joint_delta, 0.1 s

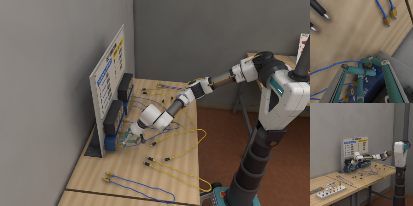R joints 55 16 -68 79 27 -82 68, 752 -67 49, 48 -10 -87, 85 -17 49, 23, tips 0 41 169, 6 -1 197, -7 -1 198. Torso joints 449. Base. Camera 672 849 1052, -7 -79 -61, -100 6 3

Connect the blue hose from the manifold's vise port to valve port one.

R493504491500460527516520t500500500i472499489m529499488 B500500500
